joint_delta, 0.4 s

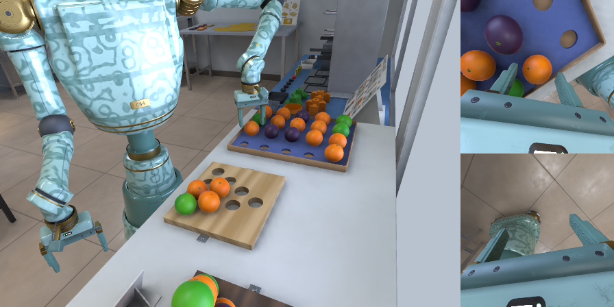R joints 5 -1 8 85 32 -105 25, 360 -282 767, 0 0 -100, 0 -100 0, 110. L joints 33 86 -81 132 67 -68 58, 206 363 911, -1 0 -100, -32 -95 1, 68. Torso joints 450. Base. Camera 1024 -159 1385, -75 39 -53, 49 87 -6

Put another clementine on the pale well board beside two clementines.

L483472490464467523499500 B500500500
